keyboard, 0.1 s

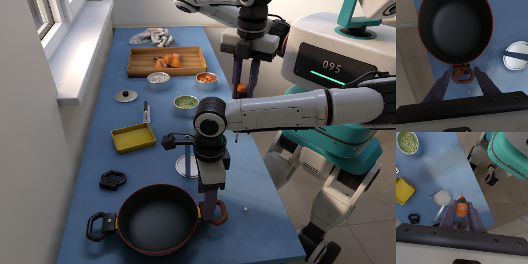R 128 396 654, 0 100 0, 89 0 -46, 28. L 30 571 435, -1 100 0, -16 0 99, 70. Base. Camera 660, 1 63 78, 100 -2 0

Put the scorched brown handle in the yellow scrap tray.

R> x10 L> f6
